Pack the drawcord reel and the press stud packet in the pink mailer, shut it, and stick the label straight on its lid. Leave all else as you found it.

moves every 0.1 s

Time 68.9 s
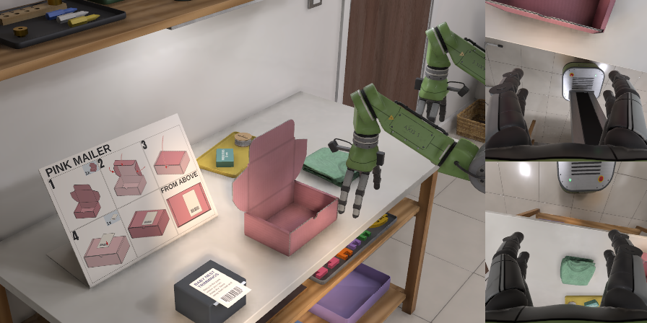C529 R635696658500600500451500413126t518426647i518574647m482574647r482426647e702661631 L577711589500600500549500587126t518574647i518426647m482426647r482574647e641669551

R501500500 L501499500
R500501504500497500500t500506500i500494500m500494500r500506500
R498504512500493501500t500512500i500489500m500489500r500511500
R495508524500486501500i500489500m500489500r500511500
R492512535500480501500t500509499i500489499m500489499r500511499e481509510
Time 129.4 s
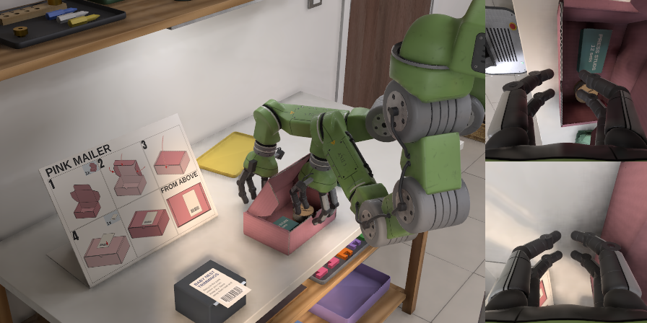C529 R512738628483599496576510436014t519485647i518515646m482515647r482485646e593662600 L548727594489599509424486564037t518526646i518473646m482473646r482526647e578681517

hold
L502497498504500505500
L504493497508500510500
Re499498501 L507490494514500517500e513515465
R501499499 L510486492518500522500
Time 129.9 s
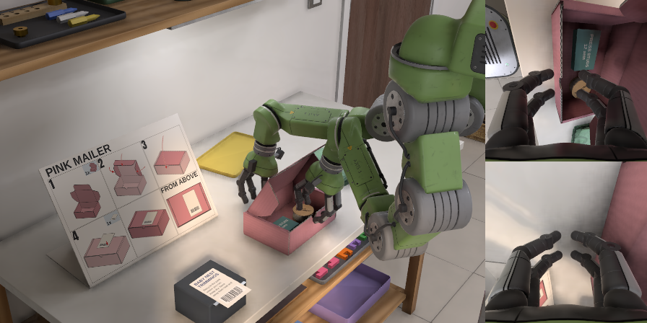C529 R512739628483599496576510436014t519485647i518515646m482515647r482485646e593662600 L549724594473594522428465560037t518526646i518473646m482473646r482526647e582684509

L514484488520500525500
L516479487520500526500
L513470490518502527500
L508458496516502528500
L503450499515502528500
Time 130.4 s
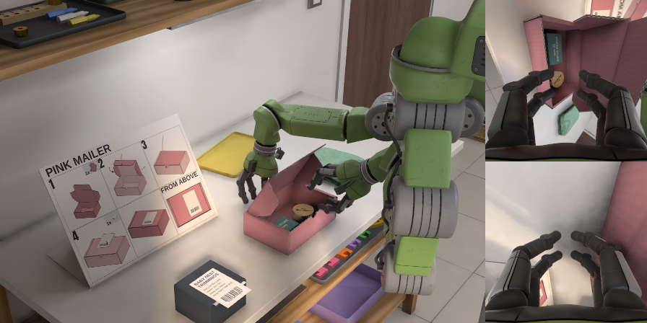C529 R512738628484599496576510436014t519485647i518515646m482515647r482485646e592662600 L553707590437561548457421543037t518526646i518473646m482473646r482526647e582687487

L500448499515502526500
L497447499517503524500
L494447500519502522500
L490451505521501520500
L488456511522501517500
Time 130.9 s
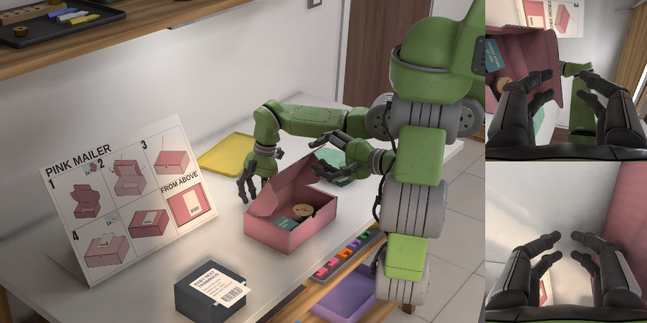C529 R512738628484599496576510436014t519485647i518515646m482515647r482485646e592662600 L549680592423516562492402515037t518526646i518473646m482473646r482526647e578686480

L488467513519501513500
L492478512514501508500
L496489507508500505500
hold
hold
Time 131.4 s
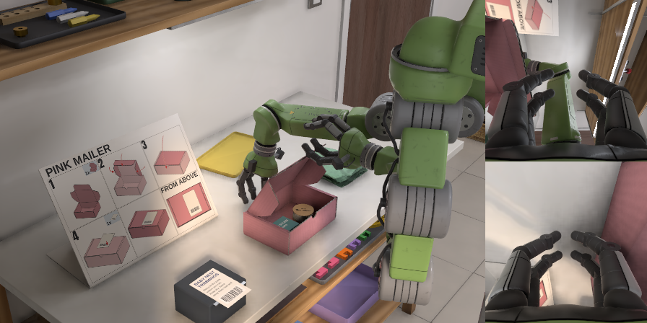C529 R512738628484599496576510436014t519485647i518515646m482515647r482485646e592662600 L546671596423497564502400498037t518526646i518473646m482473646r482526647e580688481

hold
L498506502
L496512504
L497515502500500499500
L502515498499500498500
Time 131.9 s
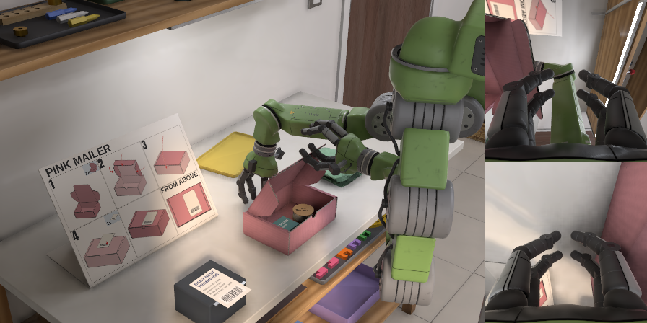C529 R512738628484599496576510436014t519485647i518515646m482515647r482485646e592662600 L545676597423498564502400498037t518526646i518473646m482473646r482526647e580688482

L507515494497500496500
L511515492496500496500
L511514491496500495500
L510515492496500495500
L510515493496500495500
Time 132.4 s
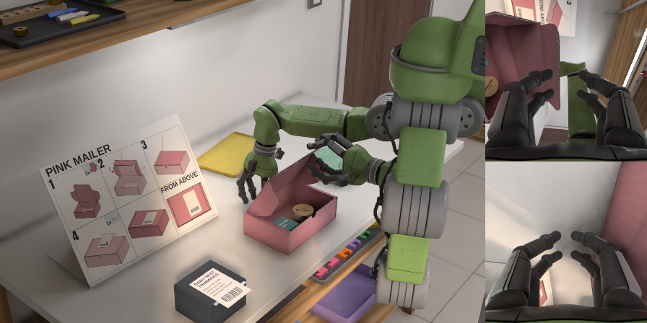C529 R512738628484599496576510436014t519485647i518515646m482515647r482485646e592662600 L549684593423508564494400505037t518526646i518473646m482473646r482526647e578687479

L509516493496500495500
L508515493496500496500
L507514494496500497500
L505509497498500498500
hold
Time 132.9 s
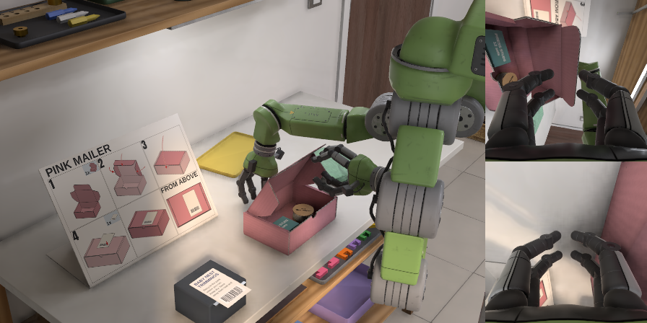C529 R512738628484599496576510436014t519485647i518515646m482515647r482485646e592662600 L552691590424515563488401510037t518526646i518473646m482473646r482526647e576687478

hold
hold
L497490500497500496500
L492478502493500491500
L486465506489500485500
L481458511486500481500
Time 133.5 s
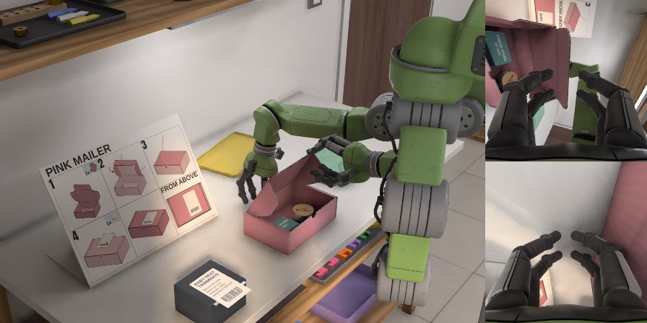C529 R512738628484599496576510436014t519485647i518515646m482515647r482485646e592662600 L549684591427530561477405519037t518526646i518473646m482473646r482526647e579686481

L477463521485500482500
L477476529486501486500
L484495523491501492500
L493510511
L504517497502500502500
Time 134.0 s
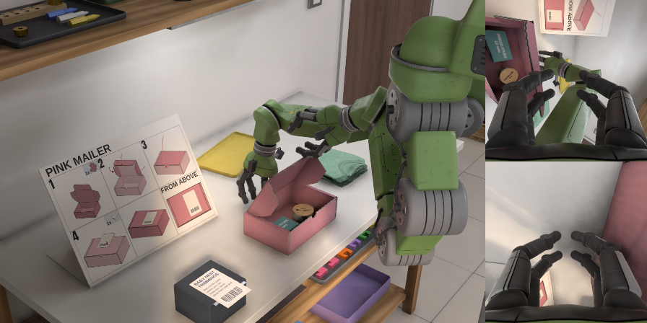C529 R512739628484599496576510436014t519485647i518515646m482515647r482485646e592662600 L540677602436555554458416536037t518526646i518473646m482473646r482526647e584683502

L512515489505499506500
L516513486507500508500
L516514487507500508500
L514515489507500508500
L514516489507500509500m500498501
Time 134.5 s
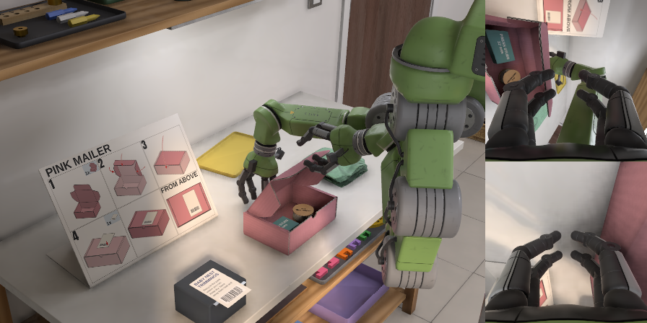C529 R512738628483599496577510436014t519485647i518515646m482515647r482485646e592662600 L546683596430541558468409526035t518526646i518475646m482475646r482526647e582686488

L514516489508500509500i500498501
L514517489508500509500m500497501
L512517490508500509500
L511515492507501509500i500497501
Ri500500501 L507510495m500497501
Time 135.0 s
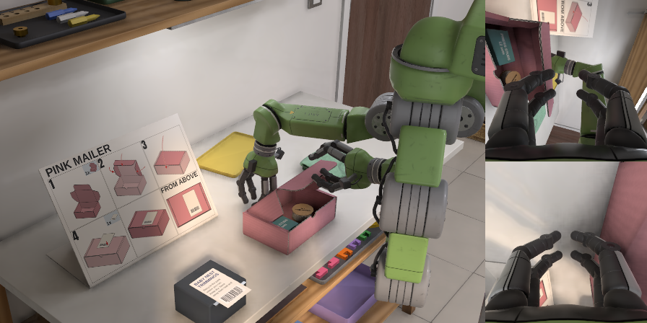C529 R512738628483599496577510436014t519485647i518515646m482515647r482485646e592662600 L552690591425522562483403514036t518526646i518475647m482475646r482526647e577686479

Lm500496501
L501502500501500501500
hold
hold
Rm500501500 Li500497500
hold
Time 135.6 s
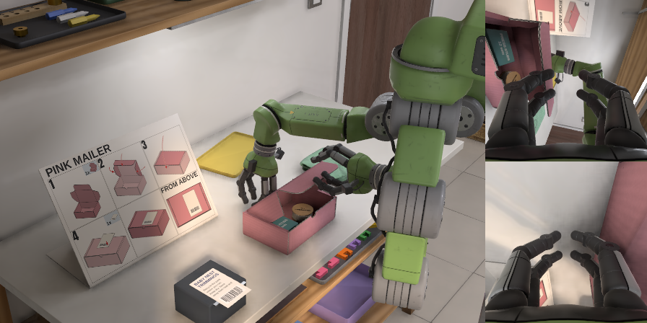C529 R512738628484599496576510436014t519485647i518515647m482514647r482485646e592662600 L552691590425520563485402513036t518526646i518474647m482474647r482526647e577687478

L500504501504500505500m500496500
L499509501508500510500
Rm500502500 L500517501511500513500i500497501
L500523501512500514500
Ri500501499m500504500 L499526502511500513500i500496501m500495501
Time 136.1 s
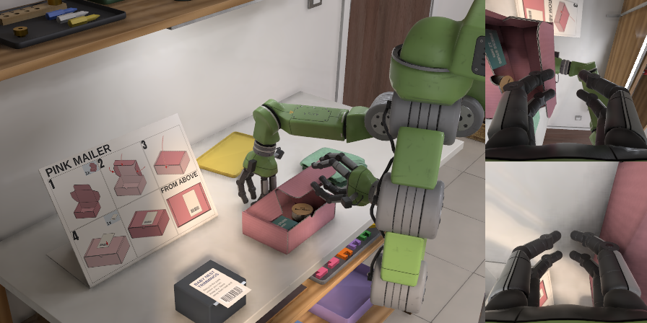C529 R512738628484599496576510436013t519485647i518515647m482513646r482485646e592662600 L552697590423500563500400500036t518526646i518474646m482474646r482526647e576689478

L496524504507501509500
Rm500504501 L493516507498501498500
Ri500501500m500504501 L491508508489500487500m500496501
L490502508483500480500m500497501
L491500508481500477500
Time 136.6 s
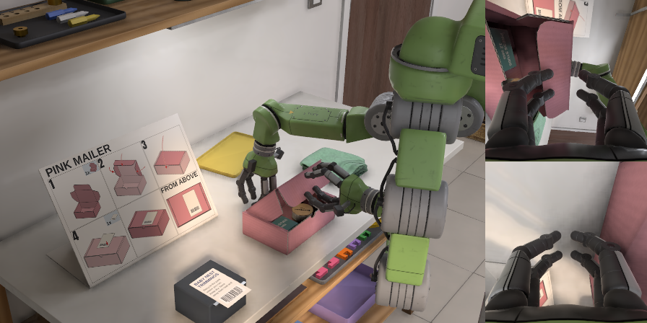C529 R512738628484599496576510436014t519485647i518515646m482515646r482485646e592662600 L548704594423512563491401507038t518526646i518472647m482473646r482526647e579689480

Ri500500501 L491499509481500477500
L491499509481500477500i500499500
Ri500500501m500503501 L491500509481500477500m500498501
L492502508481500478500
L497509504485501483500i500500501
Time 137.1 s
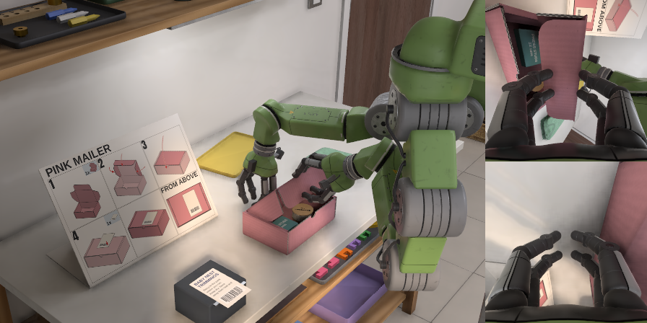C529 R512738628484599496576510436014t519485647i518515647m482515647r482485646e592662600 L544705598438559551454420538039t518526646i518472647m482472647r482527647e584686491

Rm500503500 L502518499489500488500i500502500
Ri500500499 L503525497493499492500m500502500r500498500
L503524496495499494500t500496499i500507498m500508498r500492498
L503522497494500493500t500492498i500511497m500514496r500487496
L502519497490500489500t500494499i500508498m500509497r500491498
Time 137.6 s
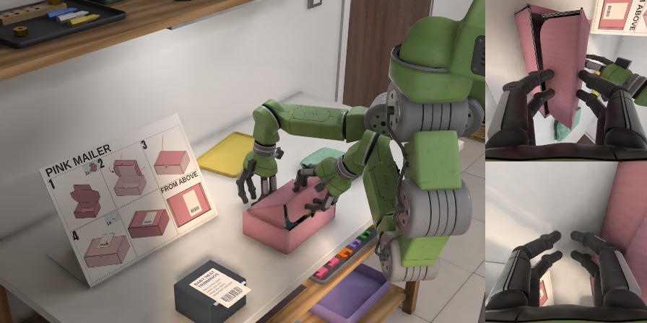C529 R512738628484599496576510436013t519485647i518515646m482515647r482485646e592662600 L545715597449575543442434548033t518524646i518475646m482475646r482523646e584686495

L501511498486500484500
Re501500500 L501505499482500480500t500501501i500501500m500501500r500500501e493494541
Ri500501501 L502504499481500478500t500503501i500499501m500499501r500502501e489491545
Re502503500 L502507498481500479500t500504501i500497501m500497501
L502511497485499484500t500504500i500495501m500495501r500505501
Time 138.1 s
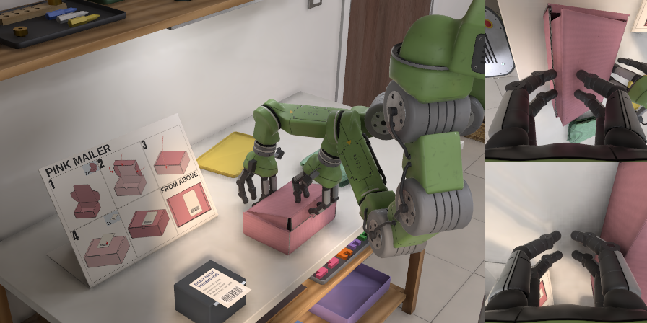C529 R512738628484599496576510436014t519485647i518516647m482517647r482485646e592662600 L547720596478596519427471562030t518523646i518478646m482478646r482522646e580682512

L502515496489499489500t500503501i500496501r500506502
Rm500499500 L502515496494500494500
L502513497497500497500r500505501
L501509498
Rm500499500
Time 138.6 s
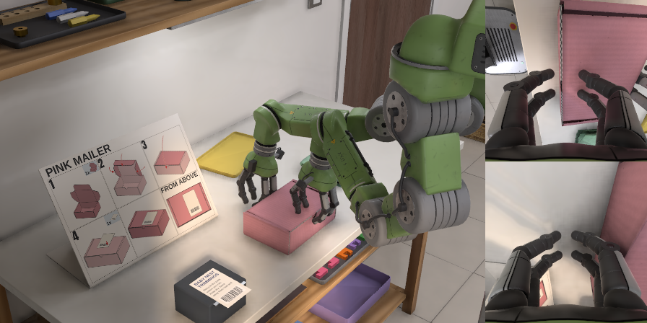C529 R512738628484599496576510436014t519485647i518516647m482516647r482485646e593662600 L548726594489599509424486563036t518526647i518474647m482474646r482528646e578681517

hold
hold
R499491501t500494500i500505499m500506500r500494500 L501497499r500501501
R497481503500499501500t500490500i500509499m500512500r500489500 L502491498t500500499
R495470508501495501500m500510500r500490500 L502482497r500500501
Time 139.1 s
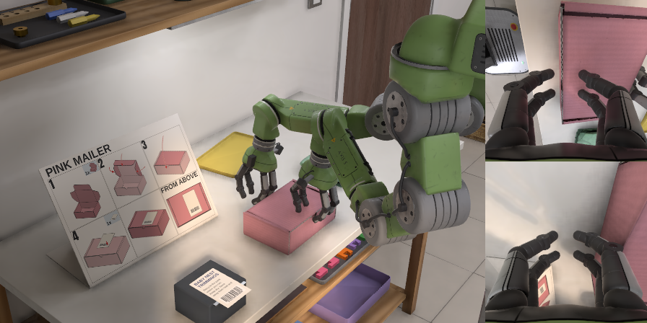C529 R511734629483598496577511437026t519478647i518521646m482522647r482479646e592661600 L548724594489599509424486563036t518526647i518474647m482474646r482529647e578680517

R496467511502490500500i500506500m500506500 L501477493501499502500r500498500
R498471516504482499500 L494479485505496508500
R502481520505474498500 L487485477508493513500r500498499
R504486522505469498500 L482490471510492516500t500500501
R503487522506469499500 L480493470511492518500
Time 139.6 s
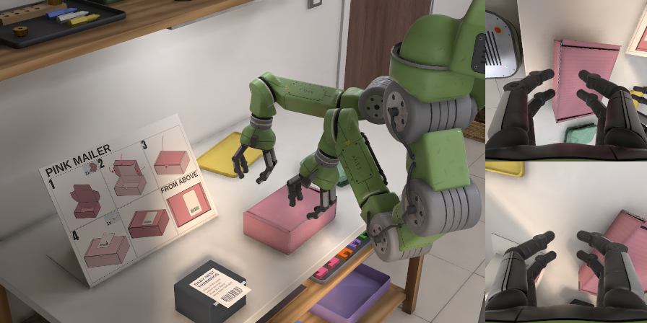C529 R511723638486599497596512474033t519475647i518524646m482525647r482475646e589653605 L542715584470594518423465553036t518526646i518474647m482474646r482526647e582681506

R503487523506469499500 L479496469511492519500
R504487522506469499500 L479499469510492519500
R504486522506468499500 L479501469509492519500
R504488522506469499500 L480502470510492520500
R503487522506469499500 L481504471510493520500
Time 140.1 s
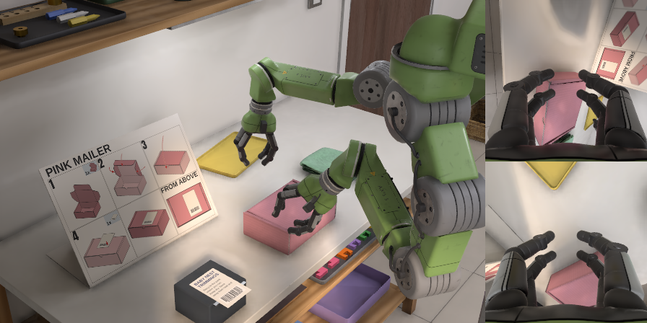C529 R513716650489599500595511529033t519475647i518525646m482525647r482475646e586645611 L530715569439575527434433534036t518526647i518474647m482474646r482526646e589684482

R504487522506469499500 L482505471510493520500
R504486522506469499500 L484506472509493521500
R504487522506469499500 L486507473509494521500
R504488522506469499500 L489507477509495519500
R504488521505471499500e500507509 L492507480508496517500e500497487
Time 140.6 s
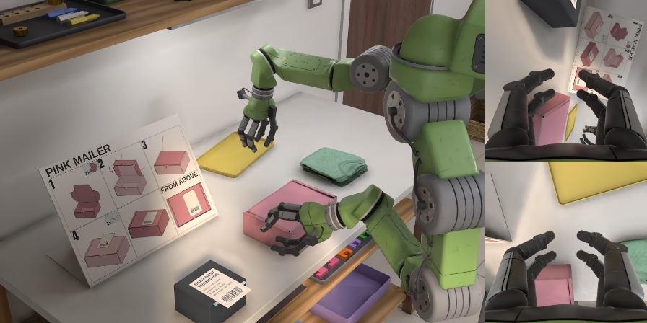C529 R514710662490599504566504575033t519475647i518525646m482525647r482475646e585638617 L522717556416546529457411516036t518526647i518474647m482474646r482526646e592682464

R504490516504476499500 L496506485506497514500
R503493512503483500500 L498504490504498510500
R502495506502491500500 L499501494
Re499505501 Le501499500
R501499499 L501500499
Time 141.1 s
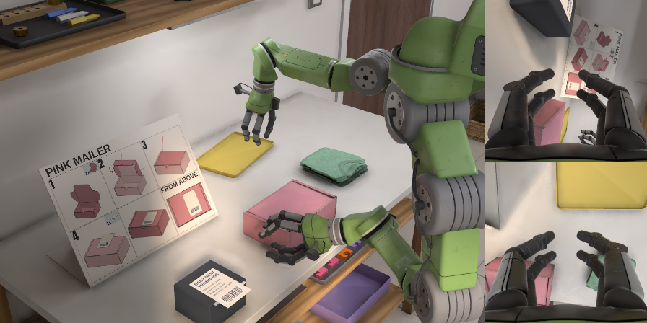C529 R515708666489599506549500587033t519475647i518525646m482525647r482475646e585641619 L520718552411535529467406511036t518526647i518474647m482474646r482526646e592681460

hold
hold
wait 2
B498502499
B494510495
B487521490
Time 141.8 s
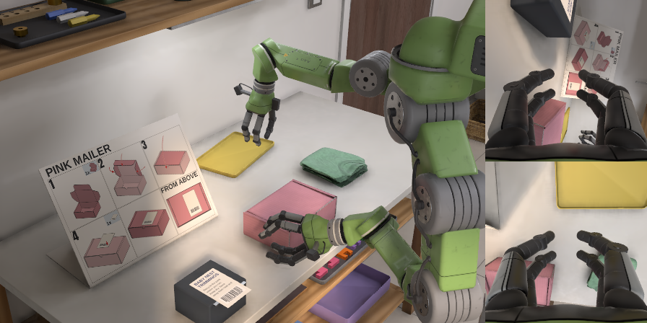C529 R515708666489599505549501587033t519475647i518525646m482525647r482475646e585641617 L520718552411535529467406511036t518526647i518474647m482474646r482526646e591681459

B480532485
B474541481
B470549478
B467555475
B465557474
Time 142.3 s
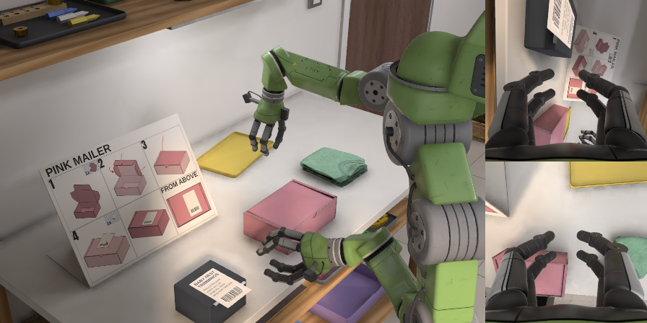C529 R521708647490599506555500583033t519475647i518525646m482525647r482475646e588641595 L519718534413534535468406513036t518526647i518474647m482474646r482526646e583681437

B465558473
B467556474
B469551476
B473544479
B478536483
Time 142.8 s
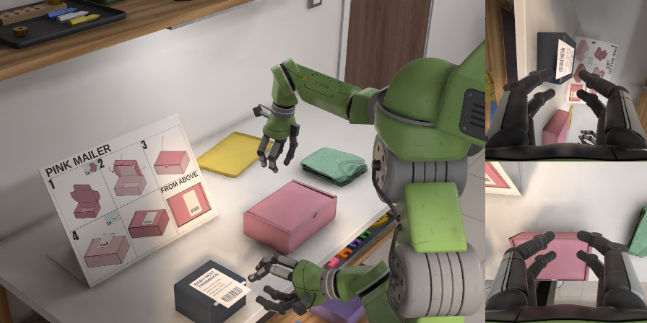C529 R527708625491599508562500578033t519475647i518525646m482525647r482475646e589641568 L514718512416535543469406516036t518526647i518474647m482474646r482526646e570681410

B484527488
B490515493
hold
hold
hold
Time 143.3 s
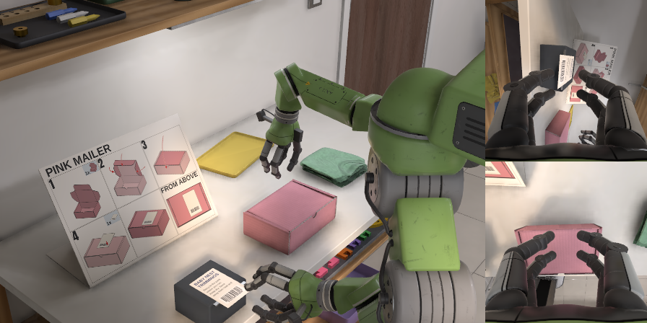C529 R528708619490599508564500577033t519475647i518525646m482525647r482475646e589641560 L513718507417535545470406517036t518526647i518474647m482474646r482526646e566681404

hold
hold
hold
hold
hold
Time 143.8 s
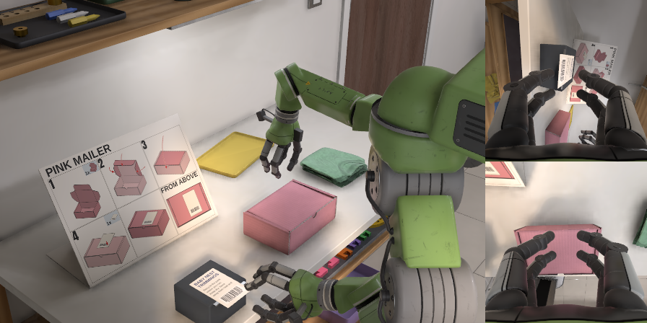C529 R528708619491599508564500577033t519475647i518525646m482525647r482475646e589641560 L513718506417535545470406516036t518526647i518474647m482474646r482526646e566681403

hold
hold
L498505502t500497500i500502500m500501501r500498500
L494511503t500494500i500505500m500504501r500495500
L489516505i500505500m500504500
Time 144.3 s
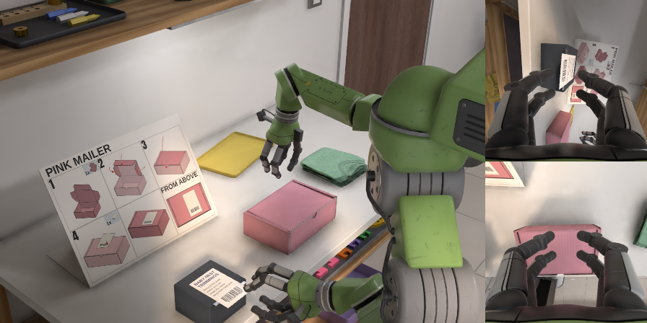C529 R528708620491599507564500577033t519475647i518525646m482525647r482475646e589641560 L512721508417535544470406517032t518524647i518475647m482475647r482525646e568682405

L487517507t500494500i500505500m500506500r500495500
L486513508t500494500i500505500m500506500r500495500
L486506508t500494500i500505500m500505500r500495500
L487501507t500494500i500505500m500505500r500495500
L489499505t500494500i500505500m500506500r500495500
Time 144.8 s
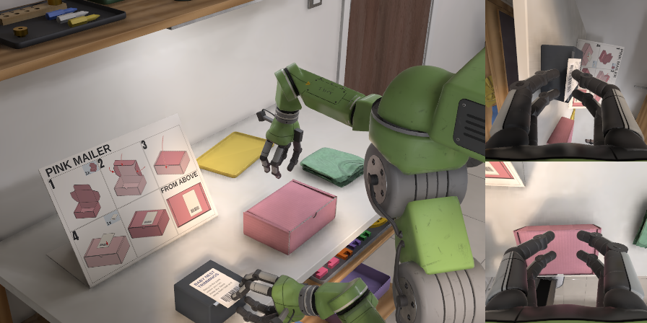C529 R528708620491599507564500577033t519475647i518525646m482525647r482475646e589641560 L504726512417535544470406517016t518514647i518483647m482482647r482518646e573685411

L494499503t500494500i500505500r500495500
Lt500494500i500505500m500506500r500495500
Lt500494500i500505500m500506500r500495500
Lt500495500i500505500m500506500r500495500
Lt500499500i500505500m500506500r500495500
